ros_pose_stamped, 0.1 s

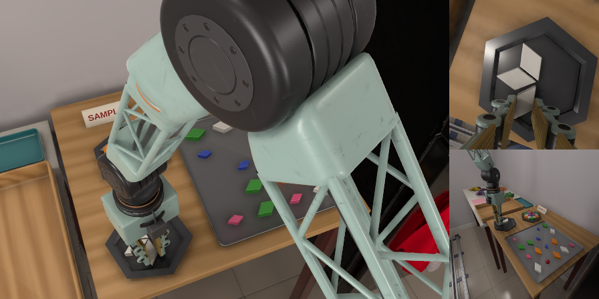R 629 273 52, 0 0 -100, 26 -97 0, 26. Camera 184 319 1026, 53 -25 -81, -38 -92 4
pose: {position: {x: 0.6293, y: 0.2729, z: 0.0521}, orientation: {x: 0.992, y: 0.130, z: -0.002, w: 0.000}}
gripper: {position: 0.0256}

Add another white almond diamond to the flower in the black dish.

pose: {position: {x: 0.6308, y: 0.2745, z: 0.0450}, orientation: {x: 0.992, y: 0.130, z: -0.001, w: 0.000}}
gripper: {position: 0.0243}
